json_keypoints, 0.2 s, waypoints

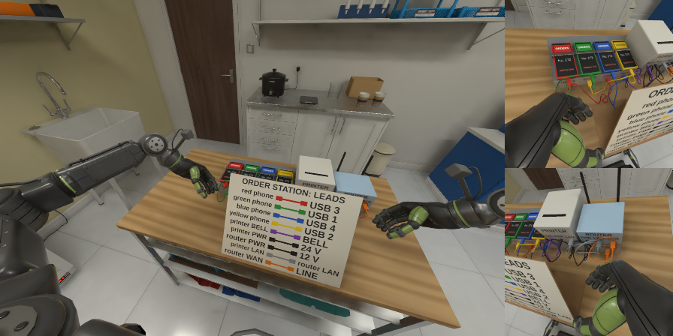R 451 -260 208, -37 66 -65, 87 0 -50, 56, tips 15 11 124, 21 82 126, 4 82 125, -13 83 121, -28 85 109. L 448 273 202, -39 -63 -67, -87 0 50, 56, tips 15 -11 124, 21 -82 126, 4 -82 125, -12 -83 122, -28 -85 109. Base. Head 16 39. Camera 106 23 629, 75 21 -63, 27 -96 0
{"right": {"points": [495.9, -339.0, 286.0, 418.2, -259.7, 226.6, 484.4, -260.1, 188.5], "thumb": [15.2, 10.9, 124.1], "index": [20.5, 82.4, 125.5], "middle": [3.8, 82.1, 125.1], "ring": [-12.7, 83.0, 121.3], "little": [-27.7, 85.0, 109.1]}, "left": {"points": [494.6, 348.7, 282.8, 415.5, 272.6, 221.4, 481.2, 272.6, 183.5], "thumb": [15.1, -11.3, 124.2], "index": [21.2, -82.2, 125.5], "middle": [3.9, -82.0, 125.0], "ring": [-12.3, -82.8, 121.8], "little": [-27.8, -85.0, 109.1]}, "base": [0.0, 0.0, 0.000], "head": [0.273, 0.681]}

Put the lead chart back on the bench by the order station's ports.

{"right": {"points": [492.4, -360.0, 294.9, 415.2, -280.2, 235.4, 481.4, -281.4, 197.0], "thumb": [15.3, 11.0, 124.2], "index": [20.5, 82.6, 125.5], "middle": [3.7, 82.2, 125.1], "little": [-27.6, 84.5, 109.0]}, "left": {"points": [490.7, 368.5, 291.9, 411.5, 292.6, 230.5, 477.0, 292.5, 192.6], "thumb": [15.3, -10.7, 124.3], "index": [21.2, -81.8, 125.5], "middle": [4.0, -82.1, 125.0], "ring": [-12.3, -83.0, 121.9], "little": [-27.8, -85.3, 108.9]}, "base": [0.0, -0.6, 0.000]}
